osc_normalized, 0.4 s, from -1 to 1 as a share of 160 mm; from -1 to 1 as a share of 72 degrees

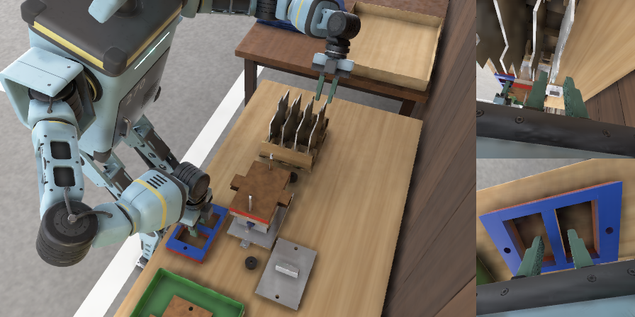R 368 -241 31, -1 -1 -100, 2 100 -1, 36. L 577 208 199, 0 -53 -85, 100 -1 0, 24. Base. Camera 714 -720 1005, -27 59 -77, 92 39 -2

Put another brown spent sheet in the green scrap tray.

[0.002, 0.009, 0.243, 0.000, 0.000, 0.000, 0.34, 0.000, 0.000, 0.000, 0.000, 0.000, 0.000, 0.56, 0.000, 0.000, 0.000]
